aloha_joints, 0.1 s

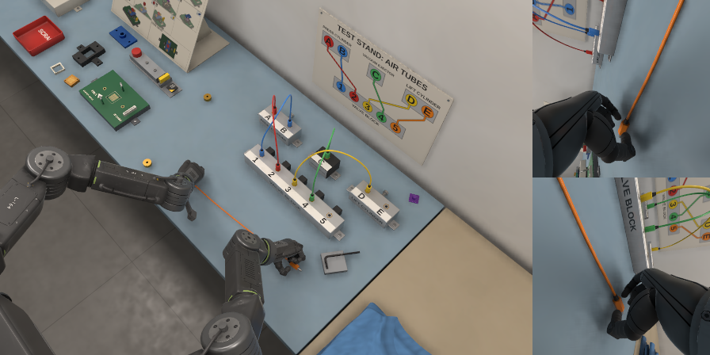R joints 81 1 -123 55 -133 65 -117, 653 -82 6, 6 -55 -83, 99 11 0, 14, tips 14 21 90, 14 58 91, 5 36 62, -8 34 56, -18 33 50. L joints 72 38 -102 79 27 -72 60, 610 313 7, -6 56 -83, -99 -10 0, 14, tips 14 -21 91, 14 -58 92, 5 -36 62, -8 -34 55, -18 -33 50. Torso joints 715. Base. Camera 291 -385 1235, 34 38 -86, 74 -68 -1
[1.261, 0.668, -1.787, 1.384, 0.475, -1.257, 1.042, 0.17, 0.014, -0.021, 0.091, 0.014, -0.058, 0.092, 0.005, -0.036, 0.062, -0.008, -0.034, 0.055, -0.018, -0.033, 0.050, 1.409, 0.015, -2.139, 0.954, -2.327, 1.129, -2.037, 0.17, 0.014, 0.021, 0.090, 0.014, 0.058, 0.091, 0.005, 0.036, 0.062, -0.008, 0.034, 0.056, -0.018, 0.033, 0.050, 0.715, 0.000, 0.000, 0.000]

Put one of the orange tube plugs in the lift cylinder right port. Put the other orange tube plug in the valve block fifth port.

[1.253, 0.649, -1.813, 1.354, 0.472, -1.232, 1.064, 0.17, 0.014, -0.021, 0.091, 0.014, -0.058, 0.092, 0.005, -0.036, 0.062, -0.008, -0.034, 0.055, -0.018, -0.033, 0.049, 1.384, 0.001, -2.145, 0.916, -2.334, 1.110, -2.038, 0.17, 0.015, 0.021, 0.090, 0.014, 0.057, 0.091, 0.006, 0.036, 0.062, -0.008, 0.034, 0.056, -0.017, 0.033, 0.051, 0.717, 0.000, 0.000, 0.000]
